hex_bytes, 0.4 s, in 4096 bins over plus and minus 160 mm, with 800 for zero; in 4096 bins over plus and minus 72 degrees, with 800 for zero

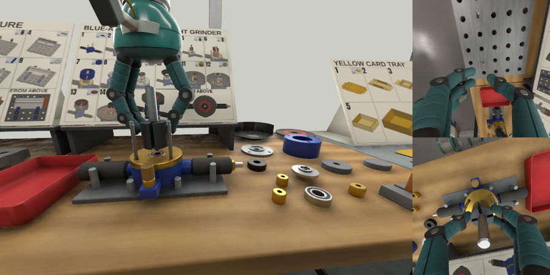R -79 41 227, -2 100 -1, -99 -2 10, 32, tips 0 -25 145, 12 24 147, -12 24 146. L -479 -49 132, 0 100 0, 7 0 100, 19, tips 0 19 145, 12 -18 146, -12 -18 147. Base. Head -6 16. Camera 146, 0 27 96, 100 0 0

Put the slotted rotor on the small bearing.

7FA7F686D7EE802813DCC800800800800800800800800800800800800800800800D8B800800800800800800800800800800800800800800
